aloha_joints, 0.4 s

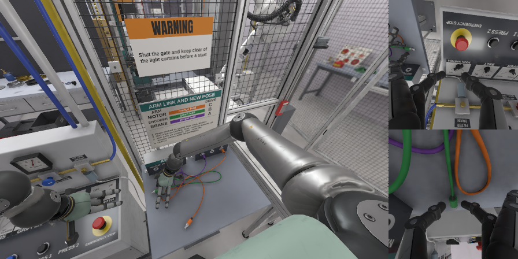R joints 76 19 -119 81 -30 5 -25, 527 18 888, 2 47 -88, -100 6 0, 29, tips 0 -24 145, 23 101 130, 0 23 147, -23 98 133. L joints 103 58 -116 135 -69 -24 73, 451 253 1080, 34 0 -94, 0 100 0, 30, tips 0 25 145, 23 -101 131, 0 -23 147, -23 -99 132. Torso joints 907. Base. Head -22 42. Camera 133 -30 1640, 69 -28 -67, -38 -93 0
[1.794, 1.009, -2.016, 2.348, -1.207, -0.426, 1.276, 0.23, 0.000, 0.025, 0.145, 0.023, -0.101, 0.131, 0.000, -0.023, 0.147, -0.023, -0.099, 0.132, 1.335, 0.340, -2.077, 1.408, -0.515, 0.080, -0.436, 0.23, 0.000, -0.024, 0.145, 0.023, 0.101, 0.130, 0.000, 0.023, 0.147, -0.023, 0.098, 0.133, 0.907, 0.000, 0.000, 0.000, -0.387, 0.733]

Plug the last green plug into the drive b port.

[1.794, 1.009, -2.016, 2.347, -1.207, -0.426, 1.276, 0.23, 0.000, 0.025, 0.145, 0.023, -0.103, 0.129, 0.000, -0.022, 0.146, -0.023, -0.103, 0.128, 1.313, 0.328, -2.081, 1.379, -0.503, 0.081, -0.450, 0.23, 0.000, -0.024, 0.145, 0.023, 0.104, 0.128, 0.000, 0.024, 0.146, -0.023, 0.102, 0.129, 0.907, 0.000, 0.000, 0.000, -0.385, 0.733]
